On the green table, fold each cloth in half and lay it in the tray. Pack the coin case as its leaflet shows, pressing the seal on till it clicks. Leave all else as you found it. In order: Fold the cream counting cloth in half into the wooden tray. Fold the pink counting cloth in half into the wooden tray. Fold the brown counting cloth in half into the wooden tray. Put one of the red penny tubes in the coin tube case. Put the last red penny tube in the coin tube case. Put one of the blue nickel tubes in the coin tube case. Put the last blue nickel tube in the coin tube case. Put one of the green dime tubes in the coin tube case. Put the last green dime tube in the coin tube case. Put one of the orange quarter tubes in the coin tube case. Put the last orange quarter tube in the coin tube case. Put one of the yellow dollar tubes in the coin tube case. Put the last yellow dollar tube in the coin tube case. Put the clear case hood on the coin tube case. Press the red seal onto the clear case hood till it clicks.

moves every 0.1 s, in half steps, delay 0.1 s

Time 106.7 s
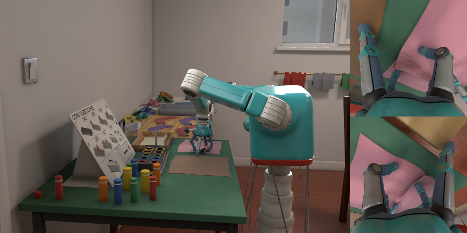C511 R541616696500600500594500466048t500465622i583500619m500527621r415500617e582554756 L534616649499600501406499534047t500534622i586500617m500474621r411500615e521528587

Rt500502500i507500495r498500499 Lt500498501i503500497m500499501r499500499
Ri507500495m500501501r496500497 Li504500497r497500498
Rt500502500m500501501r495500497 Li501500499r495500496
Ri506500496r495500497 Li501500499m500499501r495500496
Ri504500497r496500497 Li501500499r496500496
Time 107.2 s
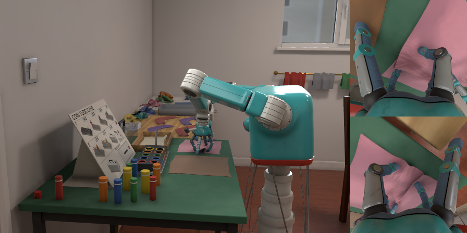C511 R541616696500600500594500466048t500465623i590500614m500527622r412500615e582554756 L534616649499600501406499534046t500533623i588500615m500473622r411500615e521528587

Rr497500498 Li503500498r496500496
Ri503500498r497500497 Li503500498
Li503500498r495500496
Rt500503500 Lt500498500i502500498
Rt500507499m500495499 Lt500494499i500500499m500505499r497500497
Rt500510498i498500501m500491497r499500500 L504500498t500491498i496500503m500509497r501500501
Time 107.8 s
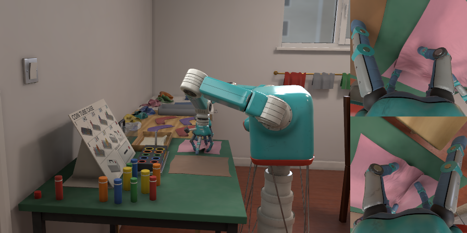C511 R541616696500600500594500466048t500465623i593500612m500527622r410500614e582553756 L534616649499600501406499534046t500533623i592500612m500473622r408500612e521528587

Rt500510498i496500503m500490497r502500501 Li495500504m500510497r505500504
Rt500509498i495500504m500492497r503500502 Lt500492498i494500504m500508498r505500504
Rt500507499i497500502m500494499r505500504 Lt500495499i494500504m500506499
Rt500506499i498500501r506500504 Lt500495499i494500504r505500503
Rm500496499 Li494500503m500504499
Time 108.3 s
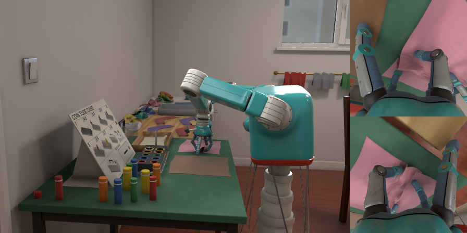C511 R542616696501600500594499466028t500476621i586500617m500517619r412500615e582554756 L535616649500600501406499534026t500523621i586500616m500484619r411500615e521528586

R502496500t500504499i498500501m500496499r503500502 Lt500497500i495500503r503500502
R502492498t500496501i501500499m500504502r499500499 L502494500t500505502i499500500m500495502r499500500
R504488498t500480504i507500495m500524506r492500495 L506490500498502498500t500521504i509500495m500476506r494500496
R504490498t500466503i510500492m500540504r489500491 L506490500t500534503i511500493m500460505r493500495
Rt500469501i510500492m500537502r491500493 Lt500531501i511500492m500463502r495500496
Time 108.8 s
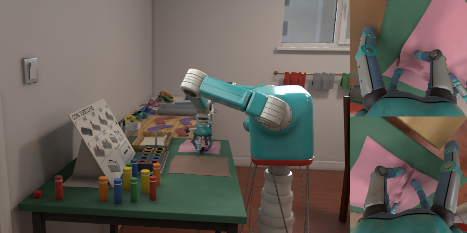C511 R542615696501600500594499466032t500474622i586500616m500520622r415500617e582553756 L535615649500600500406500534032t500526622i582500618m500481621r412500615e521528587

Rr493500494 Lt500519499i508500493
Li507500495r497500497
Lr497500497
Lr497500497
Lr498500498
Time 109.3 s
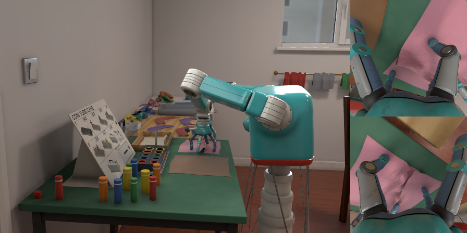C511 R542615696501600500594499466099t500443623i596500609m500556624r404500609e582553756 L535615649501600500406501535099t500557623i596500608m500444623r408500613e521528587

Lr498500498
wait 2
R502490498500500494500 L496488500500500496500r496500497
R502482498500502490500 L492480500500498490500
R500478496500502486500 L486480500500498484500
R502482496498500482500 L482482502498500482500r497500497
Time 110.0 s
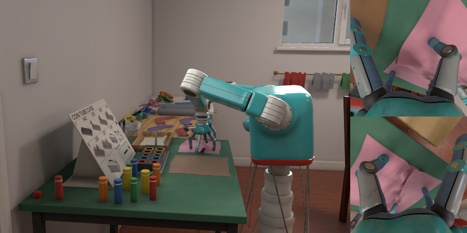C511 R542613696505600500594495466099t500443623i596500609m500556624r404500609e581552755 L534613649504600499406504534099t500557623i596500608m500444623r408500612e520528585

R500490498498500484500 L480490502498500486500r497500497
R496500500500500490500 L482500502500500490500r497500497
R496506500 L484506500r498500498
R496508500 L488508500
R498506500
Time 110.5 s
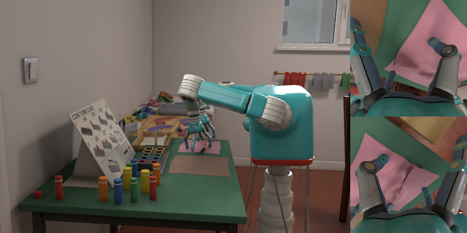C511 R542612695516599499593485466099t500443623i596500609m500556624r404500609e578553753 L530612649516599499407515534099t500557623i596500608m500444623r407500611e518533583

L500500500r498500498
Lr496500496
L502498500
hold
hold
L502498500
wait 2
L502498500
R502498500 L504500500
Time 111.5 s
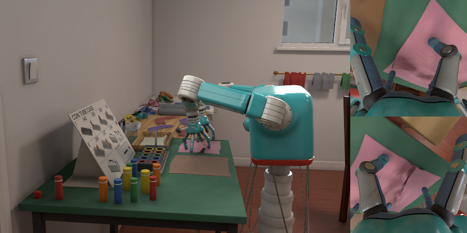C511 R541613695516599499593485466099t500443623i596500609m500556624r404500609e578553752 L528613649515599499407515534099t500557623i596500608m500444623r408500612e518534583

R502500500
R502502500 L502502500
hold
R502502500 L502502498
hold
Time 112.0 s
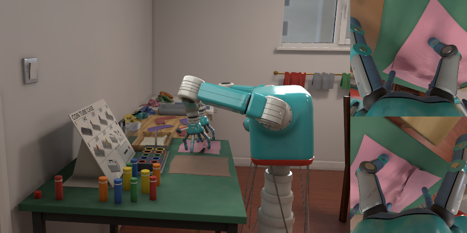C511 R541614695516599499593485466099t500443623i596500609m500556624r404500609e578553752 L529614650515599499407515534099t500556623i596500608m500444623r408500612e518534583

hold
hold
R498500500 L498502500
R490500500 L494502500
R484502500 L490502500
R482502500 L486502500t500502500
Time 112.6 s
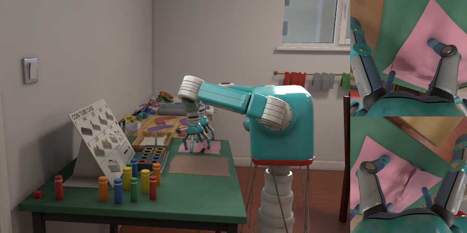C511 R540614695515599499593485466097t500446623i596500609m500556624r404500609e578554752 L528614650515599499407514534097t500554623i596500608m500444623r408500612e518534583

R482502502t500496500 L484502500t500504500
R482502502t500494500 L484504500t500506500
R480502502t500492500 L484504500t500507500
R480504502t500491499 L484504500t500510499
R480504502t500490499 L482502500t500511499
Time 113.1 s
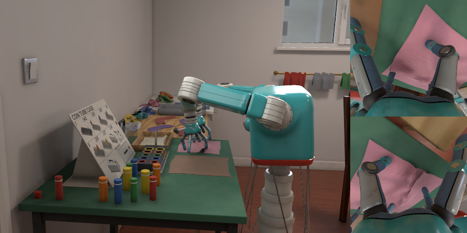C511 R536614696515599499593485466094t500449623i596500609m500556624r404500609e576554751 L525614650515599499407514534093t500551624i596500608m500444623r408500612e518535583

R480504502t500489499 L482504500t500512499
R478502502t500488499 L482504500t500511499
R478504502t500487499 L484504500t500511499
R480504504 L484504498
R480504504t500489499 L482504498t500511498
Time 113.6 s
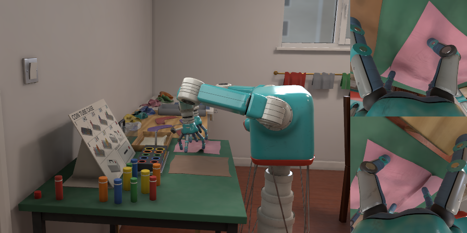C511 R531614696515599499593486466098t500445623i596500609m500556624r404500609e573555749 L522614650515599499407514534098t500555623i596500608m500444623r408500612e517536583

R478504504t500489498 L480504500
R478504502 L482504500
R484504502 L486504500
Rt500492499
Rt500493499 Lt500506499
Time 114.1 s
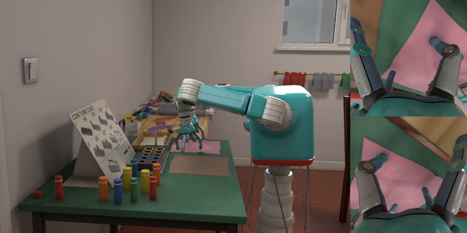C511 R527614696515599499593486466102t500441622i596500609m500556624r404500609e571555747 L519614650515599499407514534101t500559623i596500608m500444623r408500612e517537583

Rt500494500
Rt500495500 Lt500506500
Lt500505500
Rt500496500
R498506502498500500500 L498504498498498500500
R498506500498500502500t500497499 L498506498500498504500t500505500
R500508500500500506500 L498508498500500508500t500504500
R500508498500500510500t500497499 L498508498500500510500
R502508498500498510500 L498508498498500510500
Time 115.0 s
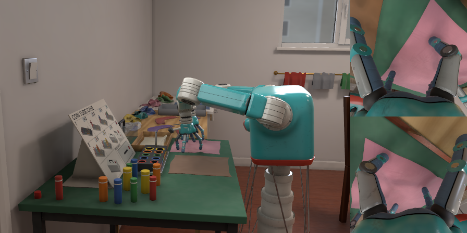C511 R527614696511599499593489465101t500442623i596500609m500556624r404500609e572555748 L519614651511599500406510534100t500558623i596500608m500444623r408500612e517536583

R500506498500498510500t500497500 L498508498498498510500t500504500
R500506498500498508500t500498500 L500508498500498508500
R500504500498500506500 L498506498500498506500
Rt500499500 Lt500504499
L498504498498500500500t500503499
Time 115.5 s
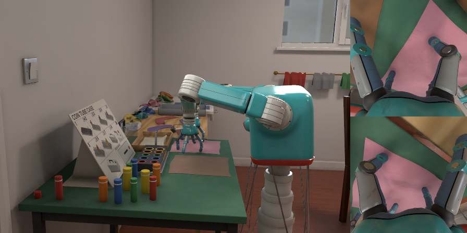C511 R527616696502600500594498466102t500441623i596500609m500556624r404500609e575555750 L519615651501600500406501534101t500558624i596500608m500444623r408500612e518534584

Rt500500501
L498502498
Lm500499500
Rt500501500m500499500
R500504498t500505500i499500501m500493500r501500501 Lt500502500r498500498
Rt500509500i496500503m500487500r504500503 L498504498
Rt500510500i495500504m500487500r505500504
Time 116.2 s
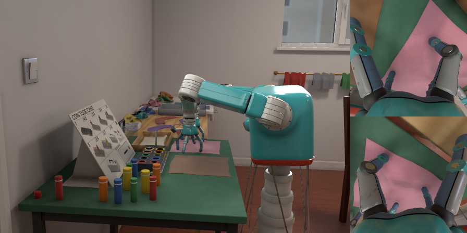C511 R526616696501600499594498465098t500443623i595500609m500554623r404500609e575555750 L519616651501600500406501534101t500558623i596500608m500444623r408500612e518533585

R502502498500498498500t500508500i495500504m500491500r505500504 L498502498r498500498
R502504500t500507500i495500504m500495500r505500504 Lt500502500
Ri496500503r505500503
Ri496500503m500498500r504500503 Lr496500497
Ri498500502 Lt500502500
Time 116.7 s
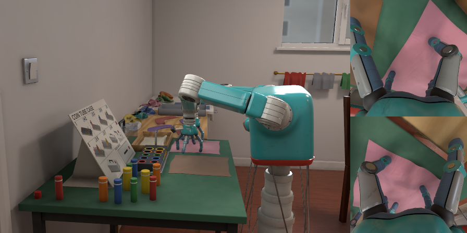C511 R526616696502600499594498466086t500448623i589500614m500548623r412500615e575555750 L519616651501600500406501534101t500557623i596500608m500443623r410500614e518533585

Ri501500500r499500500
Ri502500498m500499500r497500498 Lr497500497
Ri503500498r496500497 Lr497500497
Ri504500497 L498504496500500502500r497500497
Ri505500496r497500498 Lr498500498
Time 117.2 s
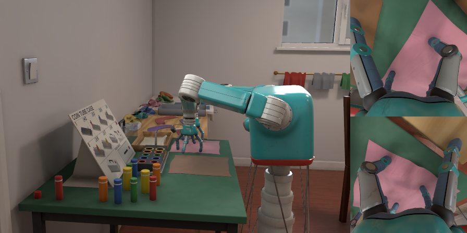C511 R526616696502600499594498466086t500448623i589500615m500548623r410500613e575555750 L519616651501600500406501534101t500557623i596500608m500443623r407500611e518533585

Rm500499500 L500502496t500501500
Ri503500498r498500499 L500502498498500500500t500499500
Rt500503500 L500502498r498500498
Rr499500499 Lr498500498
Rr499500499 Lt500498500m500501500r498500498
Rt500505500m500497500 Lt500495500m500505500r495500496
